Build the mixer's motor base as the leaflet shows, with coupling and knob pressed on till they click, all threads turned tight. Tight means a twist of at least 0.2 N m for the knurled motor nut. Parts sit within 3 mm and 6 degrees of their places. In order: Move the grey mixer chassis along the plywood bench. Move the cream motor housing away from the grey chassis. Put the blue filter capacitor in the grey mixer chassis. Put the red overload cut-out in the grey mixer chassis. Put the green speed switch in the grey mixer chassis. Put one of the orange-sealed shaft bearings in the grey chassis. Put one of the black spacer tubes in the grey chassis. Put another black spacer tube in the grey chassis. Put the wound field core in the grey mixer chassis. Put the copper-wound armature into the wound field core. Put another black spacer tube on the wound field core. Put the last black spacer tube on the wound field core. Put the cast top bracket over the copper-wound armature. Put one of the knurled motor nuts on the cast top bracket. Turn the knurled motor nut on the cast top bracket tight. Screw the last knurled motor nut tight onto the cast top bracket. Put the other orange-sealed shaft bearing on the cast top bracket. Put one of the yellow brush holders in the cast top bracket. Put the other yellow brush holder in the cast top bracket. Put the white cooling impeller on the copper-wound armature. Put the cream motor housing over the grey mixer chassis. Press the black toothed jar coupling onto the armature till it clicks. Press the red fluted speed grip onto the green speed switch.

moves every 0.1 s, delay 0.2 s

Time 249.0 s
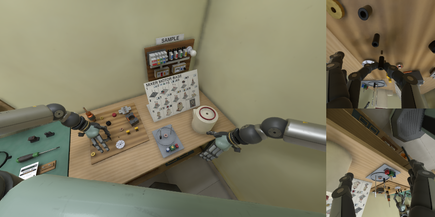C551 R557656312455588517464500407126t500425645i523574647m500574647r477574646e638556255 L408672329543590503489502599008t500515644i523414641m500489646r477412640e356560271 E507551

hold
Li500502501r500502501
L501499499
L507497500500498501500i500501500r500502501
L516495501499494502500
L529490502499490502500
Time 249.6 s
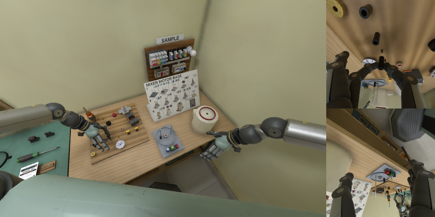C551 R557656312455588517464500407126t500425645i523574647m500574647r477574646e638556255 L409671329543590502489503599008t500515644i523421645m500489646r477416643e356560270 E507551

L540486502499486503500r500502501e504498512
L546484503499484503500e506497516
L548484504499483503500
L548484504499482503500
L548484503499482502500
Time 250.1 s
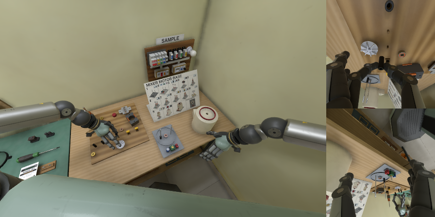C551 R557656312455588517464500407126t500425645i523574647m500574647r477574646e638556255 L425666331538592509469504595008t500515644i523422645m500489646r477418644e358559275 E507551

L547484504500483501500
L547484503500483501500e526498540
L548484503500482501500e531498544
L548484504501482501500e537500545
L548484504501482500500e542498545
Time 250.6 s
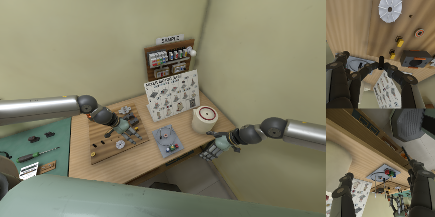C551 R557656311455588517464500407126t500425645i523574647m500574647r477574646e638556255 L451658333530593519440503580008t500515644i523422645m500489646r477418644e367560291 E507551

L548483504501482499500
L547484503501482500500
L548484503502482499500
L548484504503482499500
L547484503502482498500e567482528
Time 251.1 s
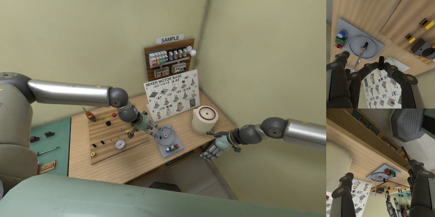C551 R557656311455588517464500407126t500425645i523574647m500574647r477574646e638556254 L477649336521593529417502556008t500515644i523422645m500489646r477418644e391558315 E507551

L546484502502483498500e572467521
L542486503503484498500e572462513
L534491502503486498500e560470505
L525497501502488498500e543487501
L514505500502490498500e528500500
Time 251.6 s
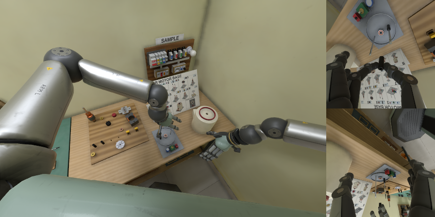C551 R557657311455588517464500407126t500425645i523574647m500574647r477574646e637556254 L502642338513591539404502527008t500515644i523422645m500489646r477418644e428546328 E507551

L506509500502493498500e519502500
L502509499501496499500e514498499
L500506499500498499500e508497499
L499503499e502500500
hold
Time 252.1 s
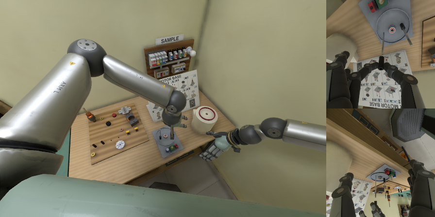C551 R556657311455588517464500407126t500425645i523574647m500574647r477574646e637556255 L510644339508590543401504511008t500515644i523422645m500489646r477418644e444542328 E507551

hold
hold
hold
hold
hold
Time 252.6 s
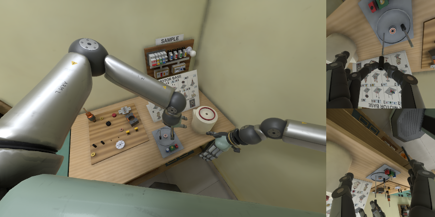C551 R557657311455588517464500407126t500425645i523574647m500574647r477574646e637556255 L510646339509590543401505510008t500515644i523422645m500489646r477418644e444542328 E507551

L498499499
hold
L498499499
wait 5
L499500499
L498501499
L498502499
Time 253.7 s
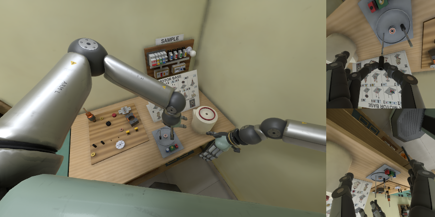C551 R557657311455588517464500407126t500425645i523574647m500574647r477574646e637556255 L509646339509590543401505510008t500515644i523422645m500489646r477418644e444542328 E507551

L499503500
L499503500499500500500
L499503499
L499504499
L499504499
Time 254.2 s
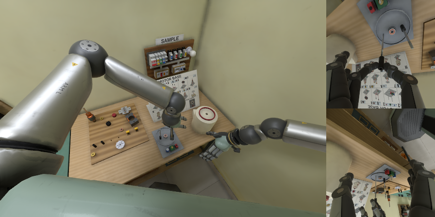C551 R557657311455588517464500407126t500425645i523574647m500574647r477574646e637556255 L509647339508590542401505510008t500515644i523422645m500489646r477418644e443544328 E507551

L499504499
L499504499
L499503499
hold
hold
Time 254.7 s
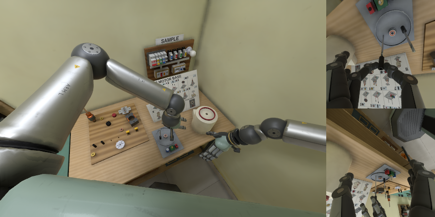C551 R557657311455588517464500407126t500425645i523574647m500574647r477574646e637556255 L509650339509590542401505510008t500515644i523422645m500489646r477418644e444546328 E507551

hold
L499506499
L499515499
L498525499e505516501
L499532499
L499535499
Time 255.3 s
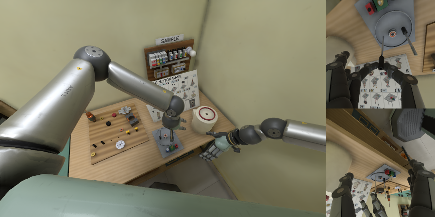C551 R557657311455588517464500407126t500425645i523574647m500574647r477574646e637556255 L509653339508590542401505510008t500515644i523422645m500489646r477418644e444548328 E507551

L499535499
L498532499500499499500
L499527499e504519498
L499521498e505513498
L499515499
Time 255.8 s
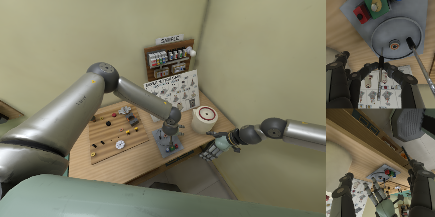C551 R556657311455588517464500407126t500425645i523574647m500574647r477574646e637556255 L509671339508590542401505509008t500515644i523422645m500489646r477418644e446561328 E507551

L499509499
L499506499
Lm500513495r500501500
hold
Lr500502500
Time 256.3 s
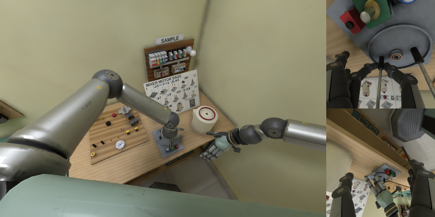C551 R556657311455588517464500407126t500425645i523574647m500574647r477574646e637556255 L509679339509590542401505509008t500515644i523422645m500489646r477418644e448566327 E507551

Lr500503501
Lt500493497m500510496r500502501
Lt500498499m500504499r500499500
Lt500501500m500499500
hold
Lt500501500m500499500
Lt500501500
Lt500503500m500497500
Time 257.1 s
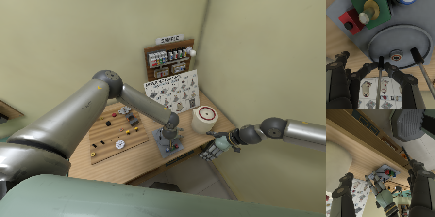C551 R557657311455588517464500407126t500425645i523574647m500574647r477574646e637556255 L509679339509590542401505509011t500516644i523422645m500487647r477420644e448566327 E507551

Lt500507500i500492496m500493499r500492496
Lt500505500i500486492r500486492
Lt500503500i500486492m500496500r500484489
L499498499i500487491m500498500r500489492
L499492499t500504500i500489492m500495500r500491493
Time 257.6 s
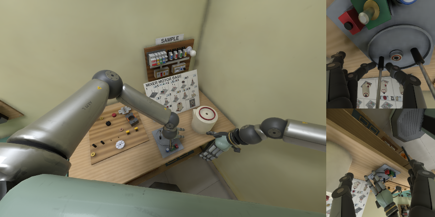C551 R557657311455588517464500407126t500425645i523574647m500574647r477574646e637556255 L509680339509590542401505509022t500521645i523412640m500481646r477410639e448566327 E507551

L499482499t500508500i500491493m500492500r500493495
L499468499t500510500m500490500e496479503
L499457499t500512500m500489500e496470503
L499450499t500512500m500489500e495466502
L498449499t500512500i500499499m500488500r500499499e492466500
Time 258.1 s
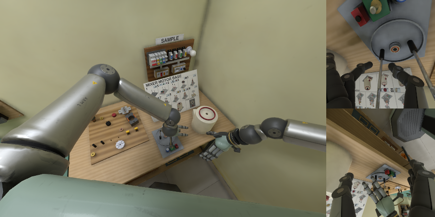C551 R557656311455588517464500407126t500425645i523574647m500574647r477574646e637556254 L509670339509590542401506509039t500529645i523399630m500472646r477398630e447561328 E507551

L494450501498496499500t500510500m500490500e485466499
L487454504495492497500m500494500
L473467510493490497500r500498498
L460480516492488497500
L453491518492488497500
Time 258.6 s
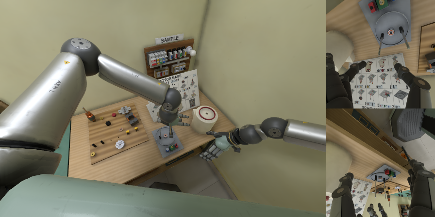C551 R556656311455588517464500407126t500425645i523574647m500574647r477574646e637556255 L505643341509592539400509502067t500543645i523398629m500458646r477399631e439542328 E507551

L451494519492489497500e449496490
L452495518492489498500
L452494518492488498500
L452495518493489498500
L452495519493489499500
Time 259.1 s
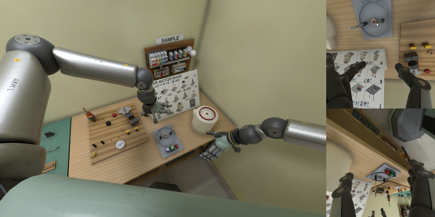C551 R557656311455588517464500407126t500425645i523574647m500574647r477574646e638556254 L481639350506596526403512478068t500544645i523397629m500458646r477399631e412539324 E507551

L452495519493488499500e475497487
L452495518493488499500
L451494518493488500500
L454498517493488500500
L460510516492487500500
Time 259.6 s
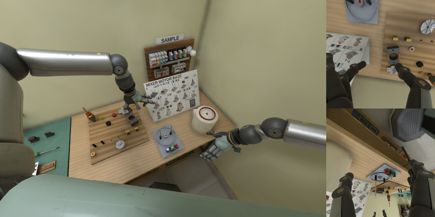C551 R557656311455588517464500407126t500425645i523574647m500574647r477574646e638556254 L455637361504599514411510456068t500544645i523397629m500458646r477399631e394539316 E507551

L469525512492487501500
L483537507495491501500e510518509
L495543502498496500500e511520509
L500541499
L500534499
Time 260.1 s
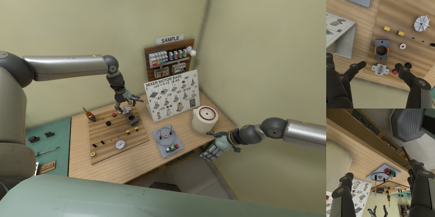C551 R557656311455588517464500407126t500425645i523574647m500574647r477574646e638556254 L439649368502600502421503439068t500544645i523397629m500458646r477399631e392545315 E507551

L500527498
L500521499
L500513499
L500508499
hold
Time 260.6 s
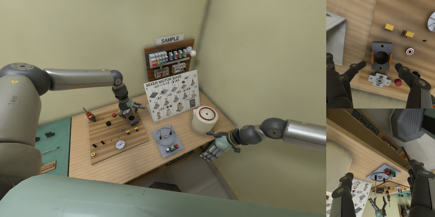C551 R557657311455588517464500407126t500425645i523574647m500574647r477574646e638556254 L439665368502600502421503438068t500544645i523397629m500458646r477399631e396554318 E507551

L499500499
hold
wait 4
L500504499
L500509498500500501500
L500514498
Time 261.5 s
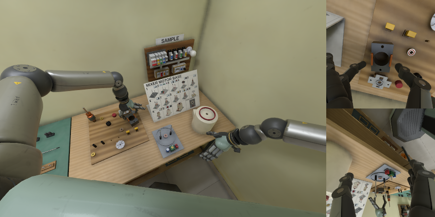C551 R557657311455588517464500407126t500425645i523574647m500574647r477574646e638556254 L439667368502600502421503438068t500544645i523397629m500458646r477399631e396556318 E507551

L500515499
L500514499
L500513499
L499509499
L499505499
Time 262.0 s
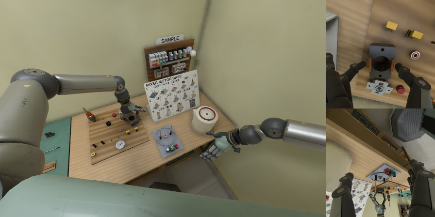C551 R557657311455588517464500407126t500425645i523574647m500574647r477574646e638556254 L439674367502600502421502438068t500544645i523397629m500458646r477399631e398560319 E507551

hold
hold
L500499499t500498500m500502500r500498498
Lt500495500m500505500
hold
Lt500495500m500505500r500498498
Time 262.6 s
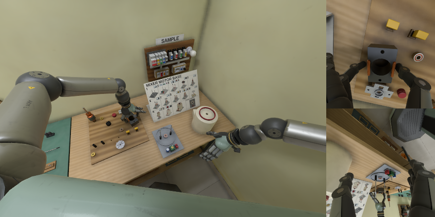C551 R557657311455588517464500407126t500425645i523574647m500574647r477574646e638556254 L439677368502600502421502438067t500543645i523397629m500459646r477399631e399562319 E507551

Lt500495500m500505500
Lt500501500m500505500
Lt500499500m500501500
Lt500484497i500503503m500524494r500499499
Lt500467491i500506505m500545482r500502501
Lt500457483i500506505m500557468r500505504
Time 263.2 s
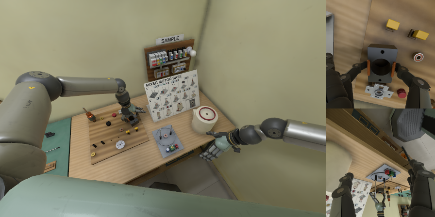C551 R557657311455588517464500407126t500425645i523574647m500574647r477574646e638556254 L439677368502600502421502438057t500539645i523398629m500464647r477400632e399562319 E507551

L500498499i500506505r500506504
L500493499t500457482i500506505m500558467r500504503e502495502
L500487499i500507505r500502502e500491501
L500482500i500507505e499489500
L500481499
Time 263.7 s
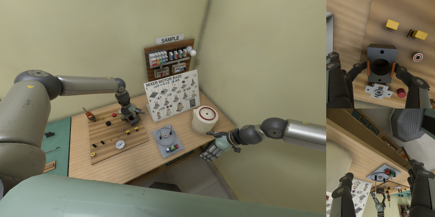C551 R557656311455588517464500407126t500425645i523574647m500574647r477574646e638556254 L439675367502600502421502438052t500536644i523406636m500466646r477411640e399560319 E507551

L500483498i500504503r500501501
L500487499
Li500501500
L500496499
hold
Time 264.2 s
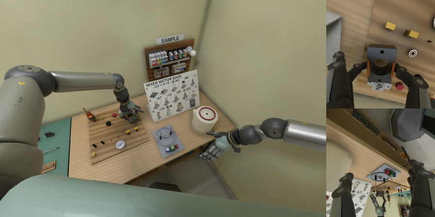C551 R557657311455588517464500407126t500425645i523574647m500574647r477574646e638556254 L439669368502600502421502438052t500536644i523413641m500466646r477411640e397556318 E507551

hold
hold
hold
L500497498
L501497498
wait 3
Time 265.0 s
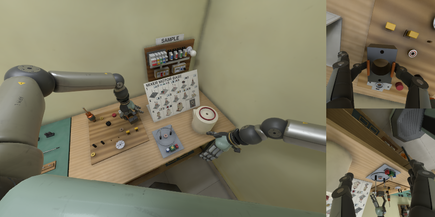C551 R557657311455588517464500407126t500425645i523574647m500574647r477574646e638556254 L439669367502600502421502438052t500536644i523417644m500466646r477413641e397556318 E507551

L500488499
L500477499
L500461499
L500450498
L500448498500503500500
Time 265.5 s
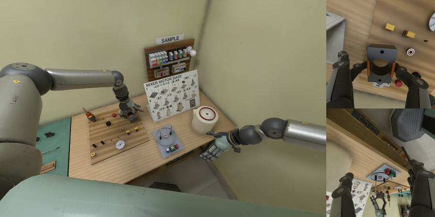C551 R557657311455588517464500407126t500425645i523574647m500574647r477574646e638556254 L440663367502600502421502438052t500536644i523417644m500466646r477413641e396554317 E507551

L501453498500508500500e499475497
L505465496499513500500e505478500
L509474495500517501500
L514483492500518501500
L519487489500519500500
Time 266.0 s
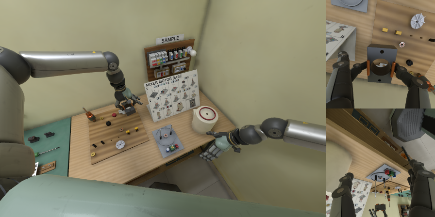C551 R557656311455588517464500407126t500425645i523574647m500574647r477574646e638556254 L441641367502600501413502450052t500536644i523417644m500466646r477413641e393541315 E507551

L523492487500519500500
L525495486500519500500
L527497485500519500500
L528497485500519500500
L527497485499519500500e518495508
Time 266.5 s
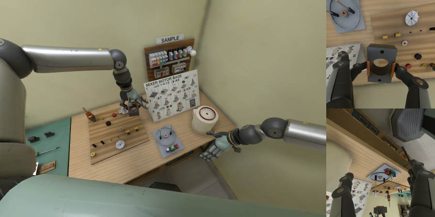C551 R557656311455588517464500407126t500425645i523574647m500574647r477574646e638556254 L452637361502600501401502484052t500536644i523417644m500466646r477413641e397538317 E507551

L526497485499519500500e519495508
L526497484500519500500e518496507
L527497484500519500500e519497507
L527497485500519500500e521496507
L527496486500518499500e520496506
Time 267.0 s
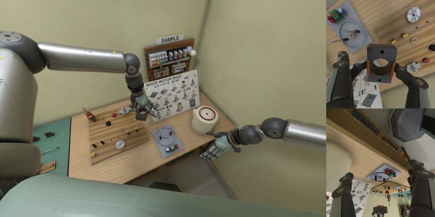C551 R557656311455588517464500407126t500425645i523574647m500574647r477574646e638556254 L467638353502600500402502520052t500536644i523417644m500466646r477413641e405536320 E507551

L526496486500518499500e521498506
L525497485500519500500e523498506
L525497485500519500500e523496505
L526497485500518499500e523496504
L526496485500518499500e523498504
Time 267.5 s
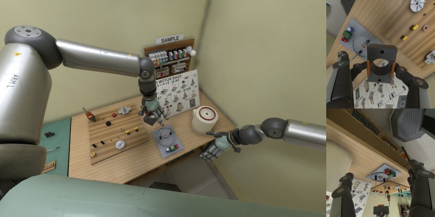C551 R557656311455588517464500407126t500425645i523574647m500574647r477574646e638556254 L482638345501600499415502553052t500536644i523417644m500466646r477413641e416534324 E507551

L526497485500519499500e524497503
L524498486500519499500
L522499487500518500500
L517502490500515499500
L511505493500513499500
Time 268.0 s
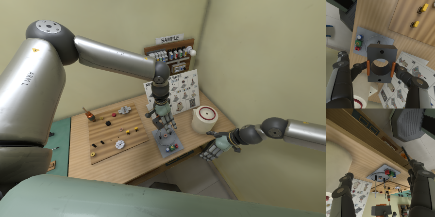C551 R557656311455588517464500407126t500425645i523574647m500574647r477574646e637556254 L496638338502600498440503580052t500536644i523417644m500466646r477413641e428532325 E507551

L504507496500511500500
L502507497501509500500
L500506498501505499500
L499503498500502499500
L498500498
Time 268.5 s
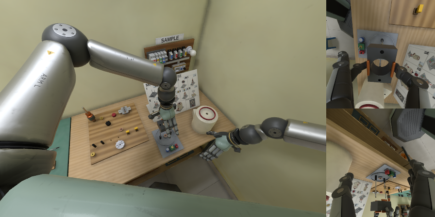C551 R557656311455588517464500407126t500425645i523574647m500574647r477574646e637556254 L501642336502600498458503591052t500536644i523417644m500466646r477413641e435534326 E507551

hold
L499497499
hold
hold
hold
L498496499
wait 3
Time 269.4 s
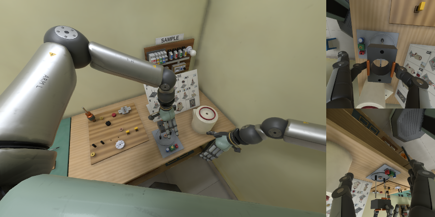C551 R557656311455588517464500407126t500425645i523574647m500574647r477574646e637556254 L501644336502600498459503591052t500536644i523417644m500466646r477413641e435535327 E507551

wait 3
L498498499
L498499499500501500500
L498500499
L498500498
L498500498
L499501499
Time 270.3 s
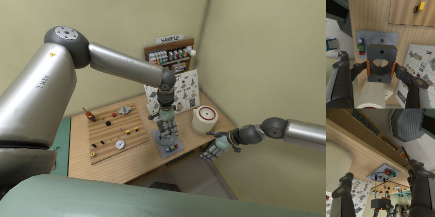C551 R557656311455588517464500407126t500425645i523574647m500574647r477574646e637556254 L501644336502600497459503591052t500536644i523417644m500466646r477413641e435536327 E507551

L499501499
L499501499
L499502499
L499502499
L498501499
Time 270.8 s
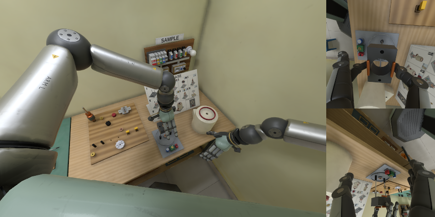C551 R557656311455588517464500407126t500425645i523574647m500574647r477574646e637556254 L500647336502600497459503591052t500536644i523417644m500466646r477413641e435537327 E507551

hold
hold
hold
L499504499
L499512499
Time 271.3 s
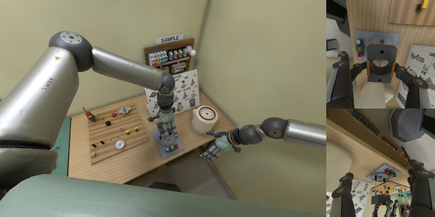C551 R557656311455588517464500407126t500425645i523574647m500574647r477574646e637556254 L500648336502600498459503591052t500536644i523417644m500466646r477413641e435538327 E507551

L499519498e507513502
L500522498e508515502
L499524499e507516502
L499524499e507516501
L499520499
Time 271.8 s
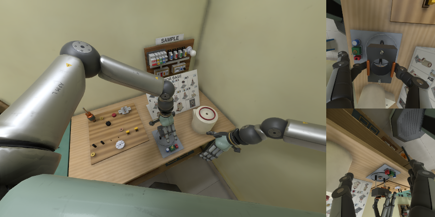C551 R557657311455588517464500407126t500425645i523574647m500574647r477574646e637556254 L501659335502600497459503591052t500536644i523417644m500466646r477413641e437544328 E507551

L499515498
L499509499
L498505499
L499500499
hold
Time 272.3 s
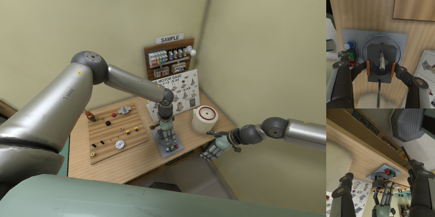C551 R557656311455588517464500407126t500425645i523574647m500574647r477574646e637556254 L500669336502600497459503591052t500536644i523417644m500466646r477413641e440551328 E507551

hold
hold
L499498499
L499499499
hold
hold
L499497499
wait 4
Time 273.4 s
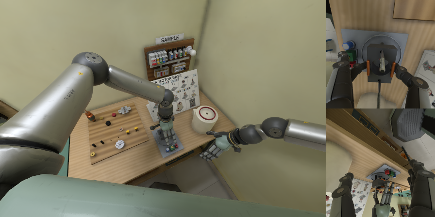C551 R557656311455588517464500407126t500425645i523574647m500574647r477574646e637556254 L501669336502600498459503591052t500536644i523417644m500466646r477413641e440552328 E507551

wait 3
L499499499t500469490i500496497m500545481
Lt500491498i500499499m500515497
Lt500501500i500499500m500500501r500499500
hold
Lm500500499
Lt500501500m500500499
Lt500503500i500495497m500497500r500497498
Lt500507500i500490493m500493500r500492495
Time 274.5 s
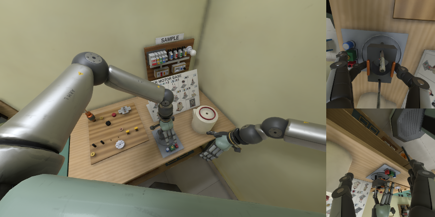C551 R557656311455588517464500407126t500425645i523574647m500574647r477574646e637556254 L501669336502600498459503591058t500539644i523417644m500463647r477413641e440552329 E507551

Lt500509500i500487491m500491500r500489492
Lt500506500i500488491m500494500r500490492
Li500490492r500493494
Li500493494r500495496
L499498499
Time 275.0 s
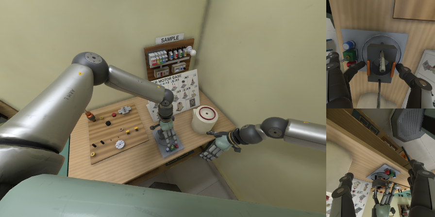C551 R557656311455588517464500407126t500425645i523574647m500574647r477574646e637556254 L501669336502600498459503591074t500546645i523404634m500455647r477402633e440552329 E507551

L498491499
L498481499
L496467500500500499500i500499499
L492456501t500497500m500502500
L480455503501499498500t500494500m500506500
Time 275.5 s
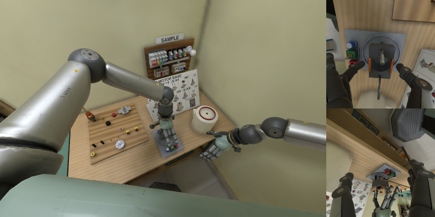C551 R557656311455588517464500407126t500425645i523574647m500574647r477574646e637556254 L500664336502600498459503591074t500547644i523398630m500455647r477398629e439549328 E507551

L468461506t500491500m500509500e463471492
L457474509501499498500t500489500m500511500e457479490
L451487510501499498500t500488500m500511500e454490488
L447494511t500495500i500501501m500508499e452495486
L446496512501500499500t500481496i500505504m500528492r500503502e455499484
